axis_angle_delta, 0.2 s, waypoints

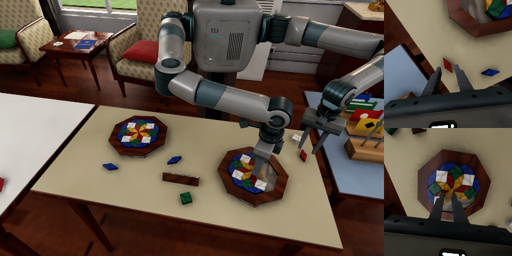R 651 86 68, -1 0 -100, -87 50 1, 23. L 537 312 58, 0 -1 -100, -54 -84 0, 40. Base. Camera 1112 -145 695, -73 0 -68, -1 100 1

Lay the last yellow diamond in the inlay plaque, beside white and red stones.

right position: 0.6 2.3 -0.6; rotation: 0.44 -0.64 0.63 1.0; gripper: 0.0
left position: 0.0 0.0 0.0
base: 0.0 0.0 0.0
